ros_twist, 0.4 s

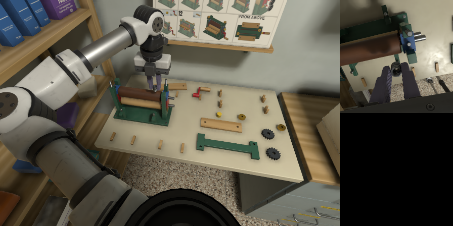R 701 154 200, -1 0 -100, 0 -100 0, 18. Base. Head 10 50. Camera 246 14 604, 64 12 -76, 18 -98 0

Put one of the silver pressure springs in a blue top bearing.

twist: {linear: {x: 0.052, y: -0.061, z: -0.046}, angular: {x: 0.00, y: 0.00, z: 0.00}}
gripper: {position: 0.000}
cmd_vel: {linear: {x: 0.000, y: 0.000}, angular: {z: 0.000}}
head: {pan: 0.00, tilt: 0.00}
